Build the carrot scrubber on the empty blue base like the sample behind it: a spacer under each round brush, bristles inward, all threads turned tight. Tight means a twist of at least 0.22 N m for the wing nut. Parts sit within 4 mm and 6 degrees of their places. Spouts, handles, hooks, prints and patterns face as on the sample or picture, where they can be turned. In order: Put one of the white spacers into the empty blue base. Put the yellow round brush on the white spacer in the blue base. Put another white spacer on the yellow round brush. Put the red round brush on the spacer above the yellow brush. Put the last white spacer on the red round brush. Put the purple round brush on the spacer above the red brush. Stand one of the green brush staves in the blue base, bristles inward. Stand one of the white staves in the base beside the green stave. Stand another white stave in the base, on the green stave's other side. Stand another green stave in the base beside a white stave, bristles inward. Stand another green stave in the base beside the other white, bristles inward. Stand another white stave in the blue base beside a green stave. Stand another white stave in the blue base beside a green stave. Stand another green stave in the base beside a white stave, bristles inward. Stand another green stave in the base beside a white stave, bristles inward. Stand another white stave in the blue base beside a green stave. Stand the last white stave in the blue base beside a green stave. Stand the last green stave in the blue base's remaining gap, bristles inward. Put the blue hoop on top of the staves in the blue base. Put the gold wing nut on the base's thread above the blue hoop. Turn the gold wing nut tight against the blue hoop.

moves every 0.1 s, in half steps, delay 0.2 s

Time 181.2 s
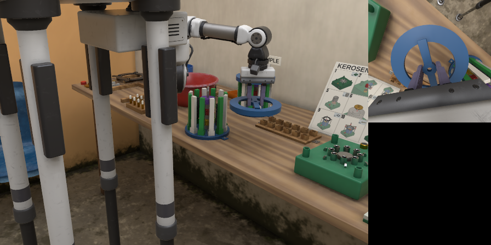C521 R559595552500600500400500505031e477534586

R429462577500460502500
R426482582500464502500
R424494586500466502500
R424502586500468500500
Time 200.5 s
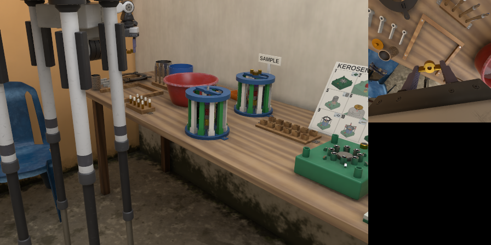C521 R425583737499600501599501487051e349528688

R571500408500514500500e529506525
R571500408500514500500e534524535
R571502406500512498500e542516534
R569500407500512500500
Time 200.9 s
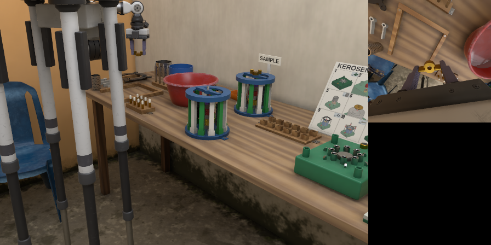C521 R439583721499600501598501479051e354525691

R569498405498512500500
R569500405498514500500e570502537
R567502405500514498500e579518542
R567502405500512498500e586510538
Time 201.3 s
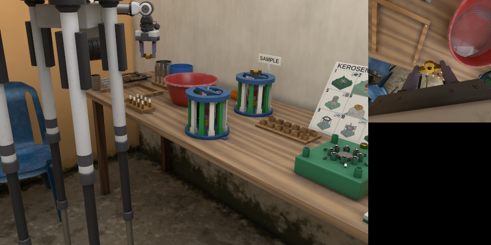C521 R455583699500600500595501469051e364525698

R565498403500512500500
R564500401498512500500e605498526
R564500401498514500500e611514527
R562502401498514500500e616508516
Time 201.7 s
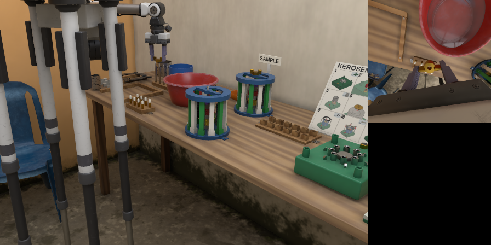C521 R469583679500600501592500461051e382526705

R560500401500512500500e617488500
R560498399500512498500e622500496
R560498399500512498500e630516491
R560502399498512500500e629510479
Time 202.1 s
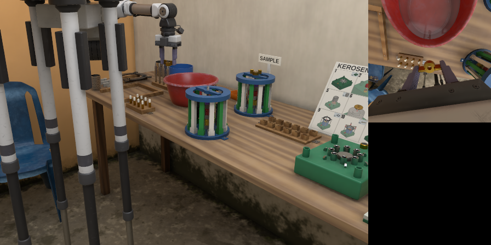C521 R482584658499600500588501452051e406526708

R558502398498514500500e621492464
R558500396500514500500e616484452
R556500396500512498500e611488445
R556500396500512498500e613512442
